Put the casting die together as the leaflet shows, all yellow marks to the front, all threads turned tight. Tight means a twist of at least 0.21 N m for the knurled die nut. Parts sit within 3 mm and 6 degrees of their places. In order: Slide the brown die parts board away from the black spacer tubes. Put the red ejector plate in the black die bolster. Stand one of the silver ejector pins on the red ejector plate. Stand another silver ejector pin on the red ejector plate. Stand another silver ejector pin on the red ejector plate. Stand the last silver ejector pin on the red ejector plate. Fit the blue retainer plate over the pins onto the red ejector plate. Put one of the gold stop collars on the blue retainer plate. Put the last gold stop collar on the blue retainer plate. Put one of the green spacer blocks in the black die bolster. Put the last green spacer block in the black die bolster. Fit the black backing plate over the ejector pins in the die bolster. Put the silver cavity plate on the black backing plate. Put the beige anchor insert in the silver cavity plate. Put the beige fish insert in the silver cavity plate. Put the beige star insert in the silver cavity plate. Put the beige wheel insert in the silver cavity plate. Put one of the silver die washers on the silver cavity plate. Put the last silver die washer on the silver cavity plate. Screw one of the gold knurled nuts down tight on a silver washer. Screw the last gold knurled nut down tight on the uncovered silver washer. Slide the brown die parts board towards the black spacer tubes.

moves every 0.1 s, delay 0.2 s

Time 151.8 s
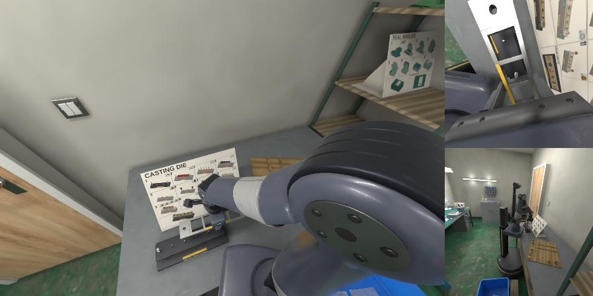C545 R490655301501600500468500595058e529530267 E509545

R458511479499498501500
R474517488
R489518496
R497511500
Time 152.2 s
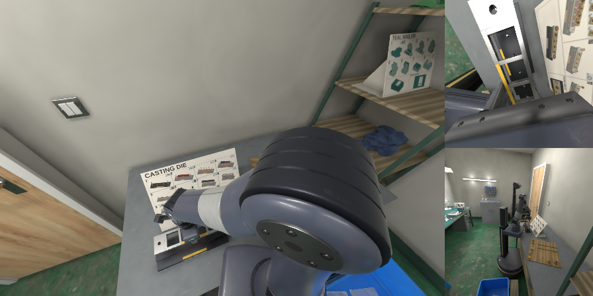C545 R472659292500600500465500594058e516534268 E509545

R500504500
hold
R501498500
hold
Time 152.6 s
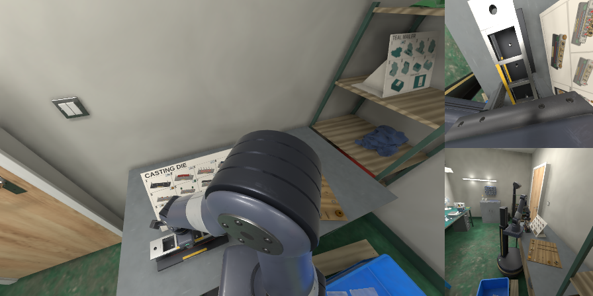C545 R470664291500600500465500594058e513535270 E509545

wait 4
R501498500
hold
hold
hold
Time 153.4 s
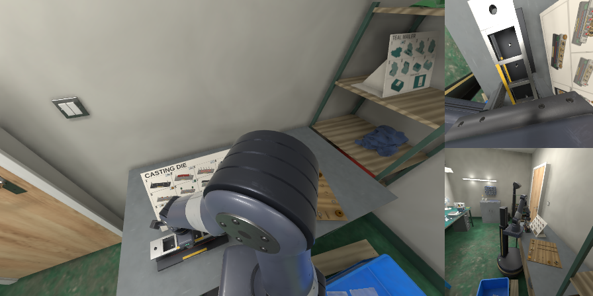C545 R470664291500600500465500594058e512536270 E509545

R502501501501500500500
R502504501
R501506501
R501506501
R501508501496501499500
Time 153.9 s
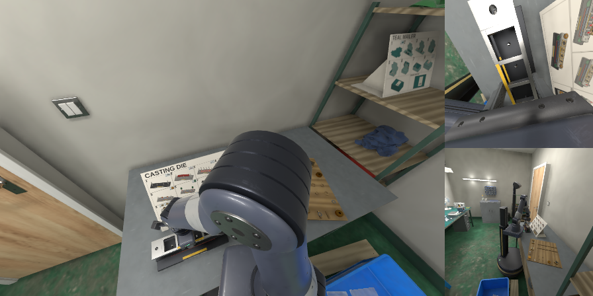C545 R470667292500600500465500594058e510537271 E509545

R501511502493500498500
R501508503495500498500
R502505503
R501503503
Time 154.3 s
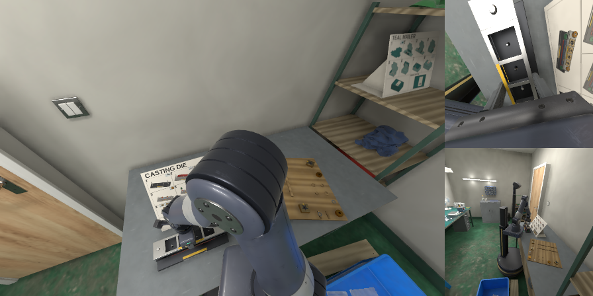C545 R470672292503600493466508594058e506540276 E509545

R500501503
R499499502
R498499502
R498500502
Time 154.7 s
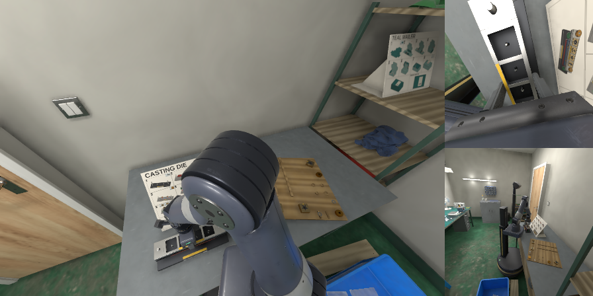C545 R470673292503600493466508594058e505540276 E509545

R498499501
R500498501503500502500
R501498501505500503500
R501497501504500502500
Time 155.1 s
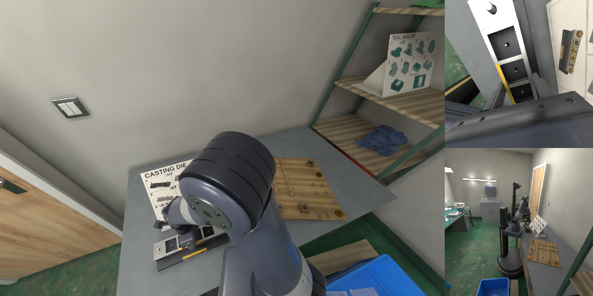C545 R470673292502600494466506594058e504540276 E509545

hold
hold
R501497500
hold
R501502500502500501500
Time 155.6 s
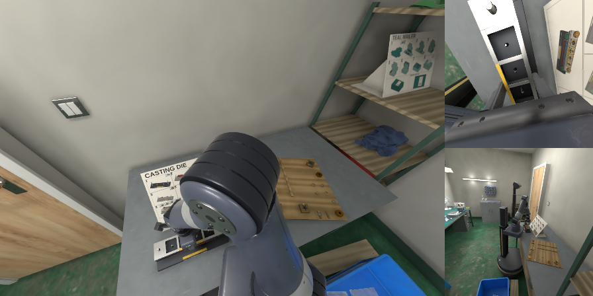C545 R470673292501600498466502594058e505540275 E509545

R502505500
R501503500
R501500500501500500500
hold
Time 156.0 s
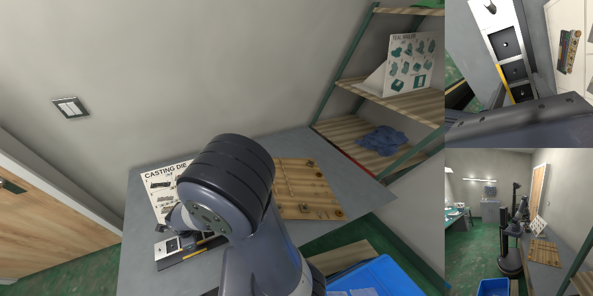C545 R470675292500600499466501594058e503541275 E509545

R501498500
R501500500500500501510
R501500500500500501508
hold
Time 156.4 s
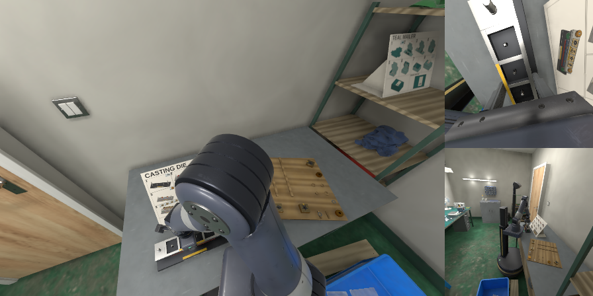C545 R470676292500600500466500594061e503541275 E509545

hold
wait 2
R503483501
R508466506
R523467519500503500500
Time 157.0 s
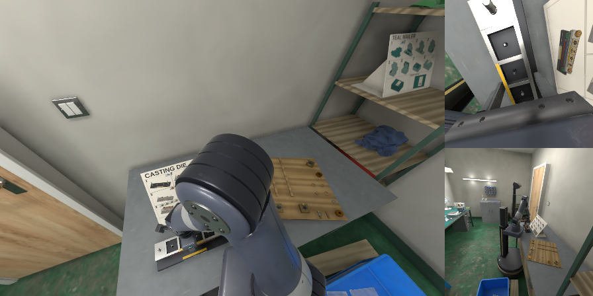C545 R471675292499600500465500594066e506539274 E509545

R539477533500505499500
R548489541500506499500
R551499542500507500500
R553504539501508500500
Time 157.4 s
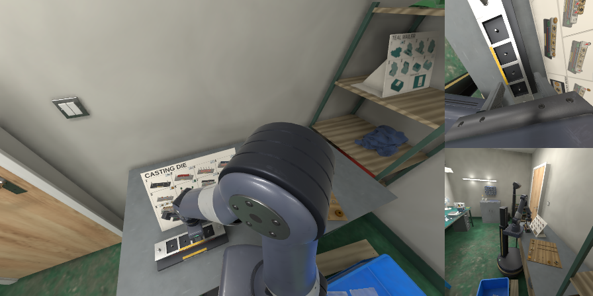C545 R482662302499600500470500595066e521533274 E509545

R556505536501508499500
R560505531500507499500
R561505526500507499500
R564505521501508499500
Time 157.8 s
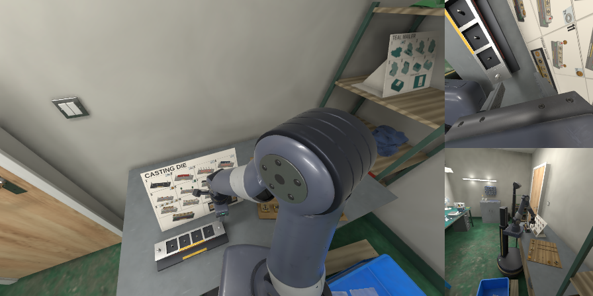C545 R505664319499600499481500598066e530534281 E509545

R564506515501508499500
R567507511501508499500
R567509508500507499500
R560514506500506499500
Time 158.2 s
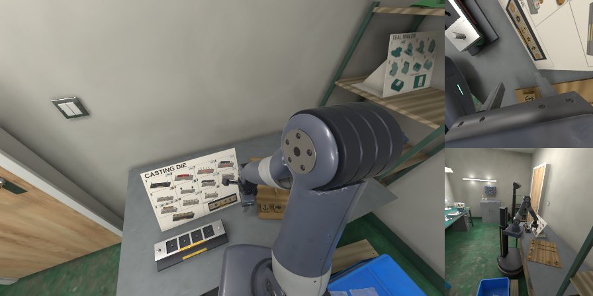C545 R532666327499600500493500600066e541534287 E509545

R550520505500504499500
R529524503500502498500
R511522501
R502513500501500499500
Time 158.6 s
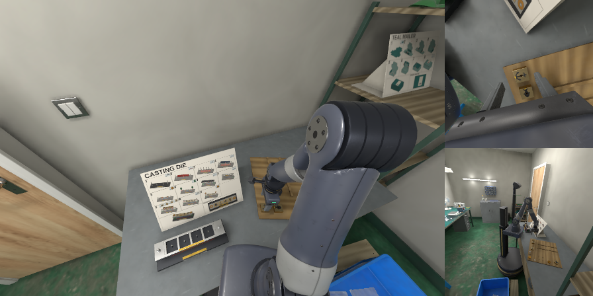C545 R555673329499600499501501600066e551539296 E509545

R501505499
hold
hold
R498509500500500500488
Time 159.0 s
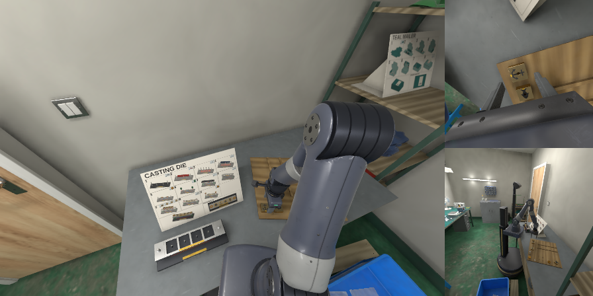C545 R557678330500600500501500600066e551541300 E509545

R496518500
R497520501
R499517500
R501511500
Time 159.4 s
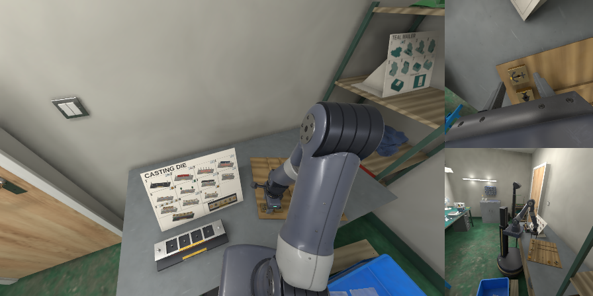C545 R555683330500600500501500600054e552545306 E509545

R501507499
hold
R500501499
hold
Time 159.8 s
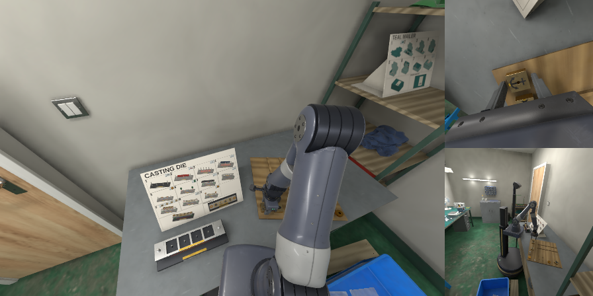C545 R555688330500600500501500600054e552547309 E509545

hold
R500499500500500501460
R500499500500500501460
R501500499500500500460
R501500499500500500460
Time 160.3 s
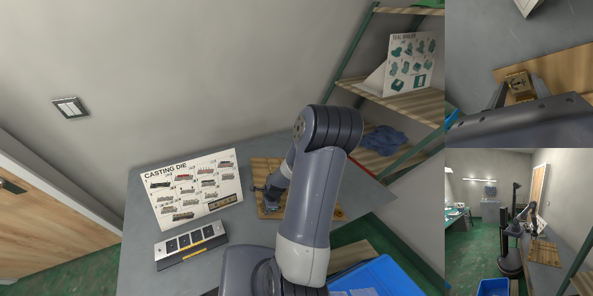C545 R555688330500600500501500600045e552547309 E509545

R500500499500500500490
R500500499500500500490
R500500499500500500490
hold
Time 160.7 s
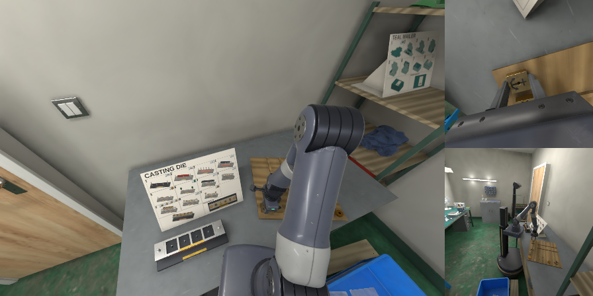C545 R555688330500600500501500600042e552547309 E509545

hold
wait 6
R493486498
R482473497
R462471495500497500500
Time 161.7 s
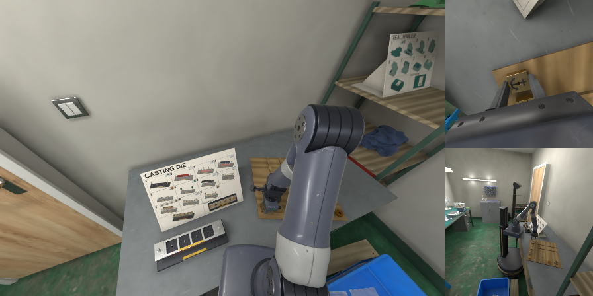C545 R554686329500600500501500600042e551546307 E509545

R445478493499495501500
R436481492499494502500
R434483490499493502500
R435484486498492502500
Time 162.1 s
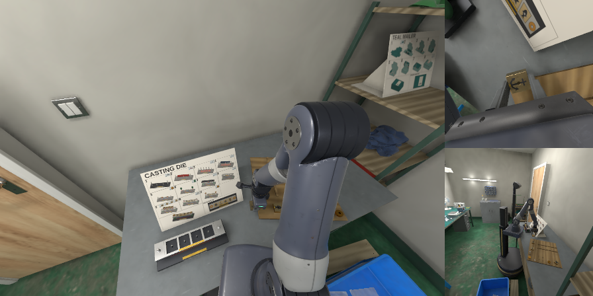C545 R533676327500600499495501600042e538539296 E509545

R436484481498492502500
R438484477498492503500
R440484473498492503500
R443484468498493502500
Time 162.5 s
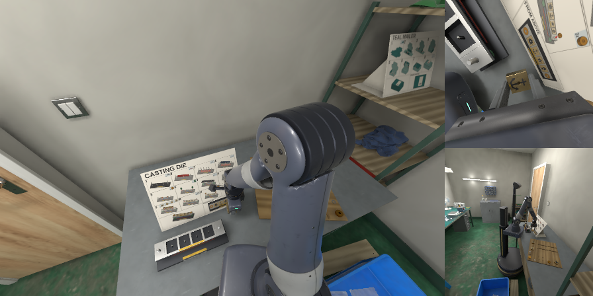C545 R506669319498600496483503598042e526536286 E509545

R444484463498493502500
R447485461498493502500
R450488459498493502500
R453495460498494502500
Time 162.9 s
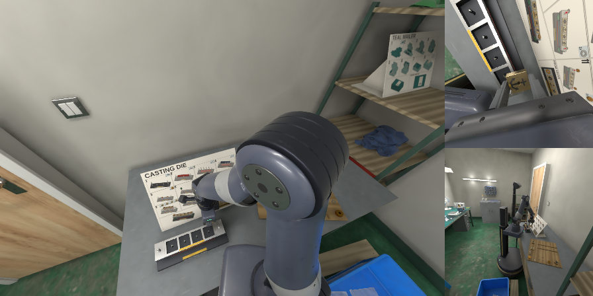C545 R481662304497600494472505596042e519534276 E509545

R460504465498495501500
R475513478
R491518493
R498514499
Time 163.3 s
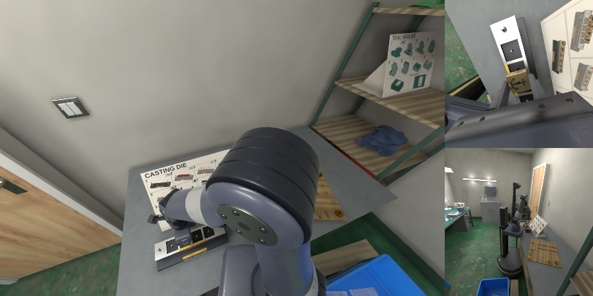C545 R465664290497600492465507593042e511537272 E509545

R500507500500500501500
hold
hold
hold
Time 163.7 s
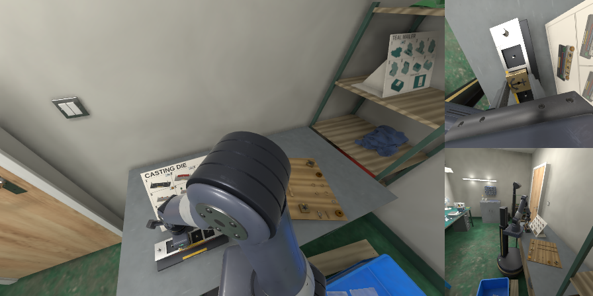C545 R464668289496600492465507593042e507538273 E509545

hold
hold
R501499501
R502498501
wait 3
R501503500
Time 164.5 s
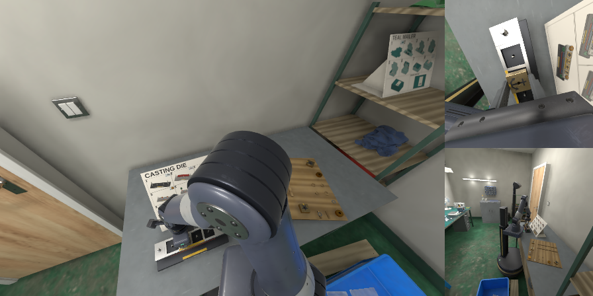C545 R465668290496600492465507593042e507538273 E509545

R501505500
R500505499
hold
R500501499
R501501499
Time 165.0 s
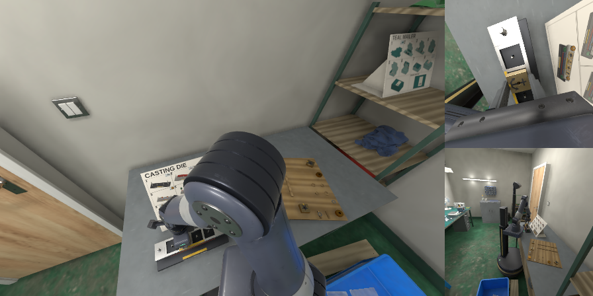C545 R464670290496600491465507593042e506539274 E509545

R501501500
R502500502
R502500503500500499500
R502501503502500499500
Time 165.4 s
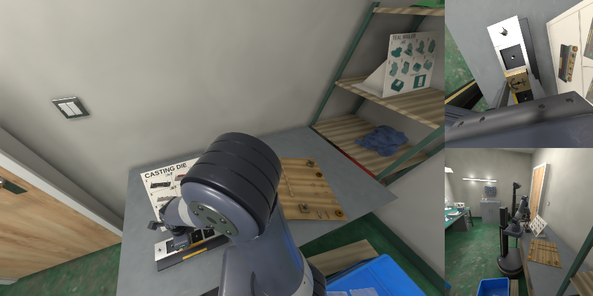C545 R464671290496600491465507593042e505540275 E509545

R501502501505500498500
R501504500508499497500
R501505499
R501504499502500499500
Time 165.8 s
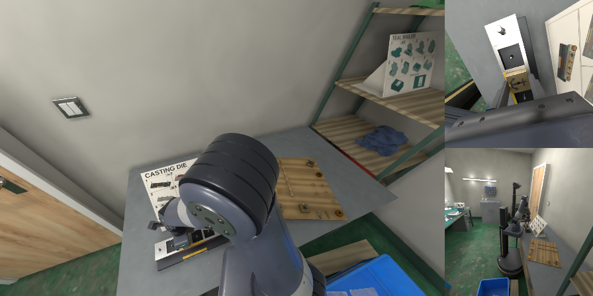C545 R465672290499600496465503594042e503540273 E509545

hold
hold
R501501499500500500510
R501501499500500500508
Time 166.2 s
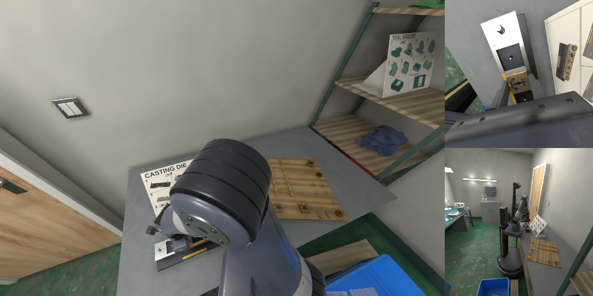C545 R464673290500600500465500594042e502541273 E509545

hold
hold
hold
hold
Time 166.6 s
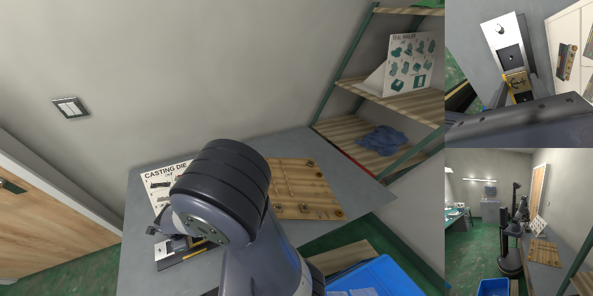C545 R464673290500600500465500594050e502541273 E509545

R505485503500500500504
R513471508499502500500
R530473519500511500500
R544486530500520500500
R551495535500527500500
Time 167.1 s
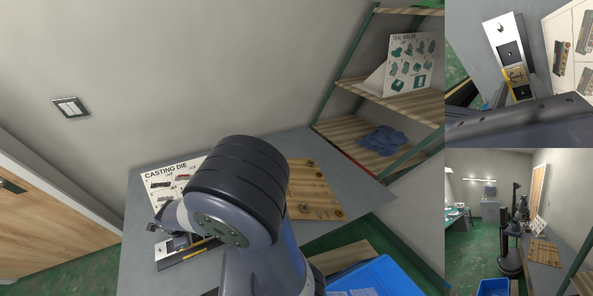C545 R468665292500600499468501595050e512536272 E509545

R551500534500530500500
R550502531500530500500
R552503530501531499500
R553503527501531499500
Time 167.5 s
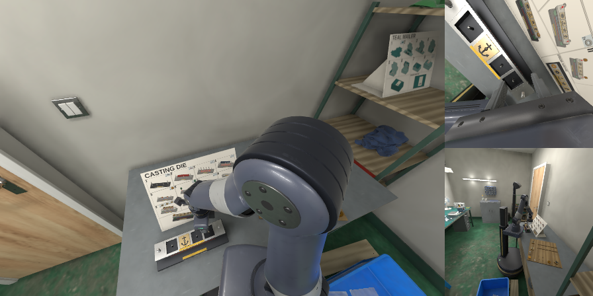C545 R489663307499600499508501600054e523533276 E509545

R554503525501531499500
R555503522501530499500
R556503520500530499500
R558503517500531500500
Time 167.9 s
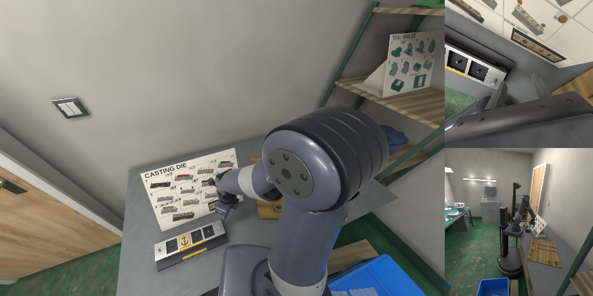C545 R512665318500600500552500586054e532533281 E509545

R557503514501531499500
R559503512501531499500
R559503510500531499500
R558504507500531499500
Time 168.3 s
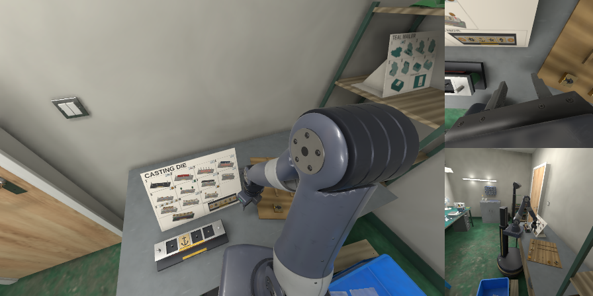C545 R536666325499600500585501553054e542533285 E509545

R559506506500530499500
R556513505500524499500
R549519504500518499500
R530522503500510499500
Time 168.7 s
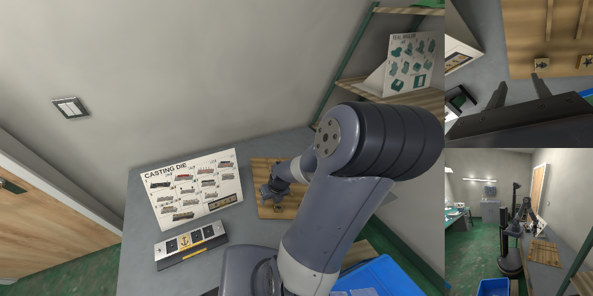C545 R561668328499600500599501511054e554536291 E509545

R512522502
R503514501
hold
hold
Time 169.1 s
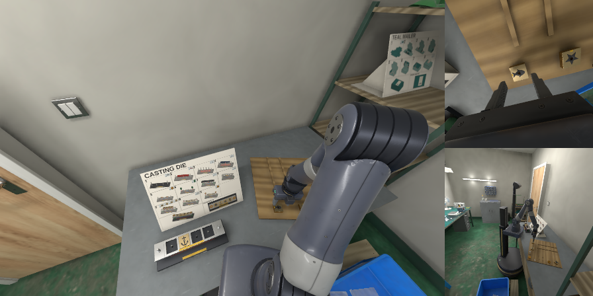C545 R572678329500600500600500499054e560541299 E509545

hold
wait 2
R499500499
hold
hold
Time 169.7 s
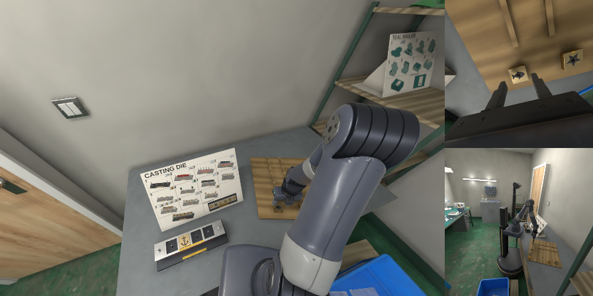C545 R572678330500600500600500499054e560541299 E509545

hold
R501515499
R501528499
R501524500
R500513500
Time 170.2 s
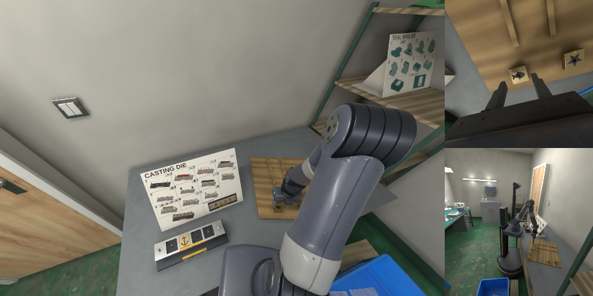C545 R572682329500600500600500499054e562545304 E509545

R500505499
hold
R500500499
hold
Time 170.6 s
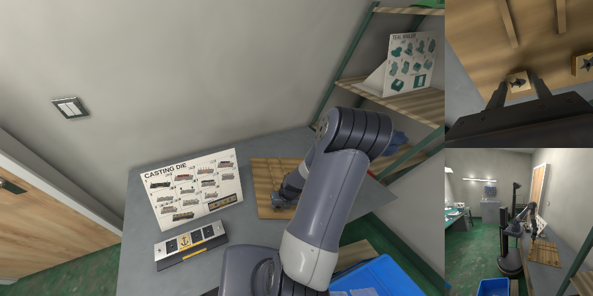C545 R572688329500600500600500499054e564548307 E509545

R500500500500500500460
R500499500500500500460
R500499499500500500460
R500499499500500500460
R500499500500500500490
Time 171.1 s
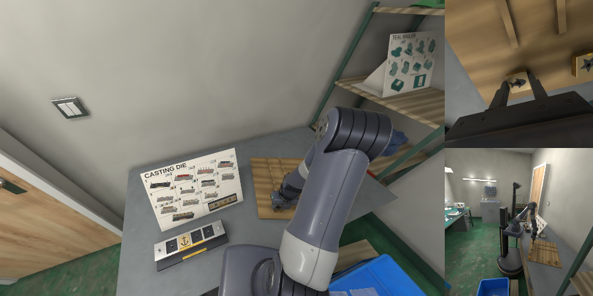C545 R572688329500600500600500499042e564548308 E509545

R500499500500500500490
R500499499500500500490
hold
hold
hold
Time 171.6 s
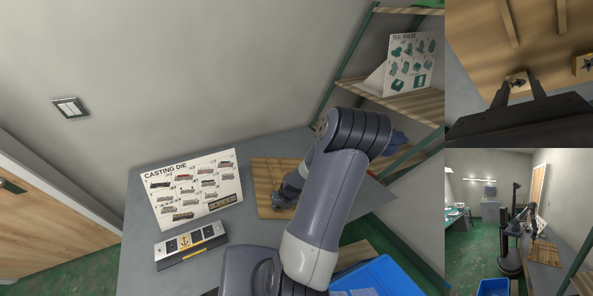C545 R572688329500600500600500499042e563548308 E509545

hold
R494485500
R485472499500498500500
R469472498501488500500
R456480499501478501500
R452485499500473502500
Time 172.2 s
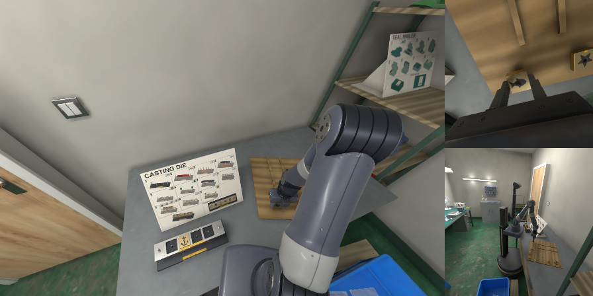C545 R564679329500600500600500507042e556542300 E509545

R453487498500471502500
R456489497501471502500
R457489495501471502500
R457488492500470502500
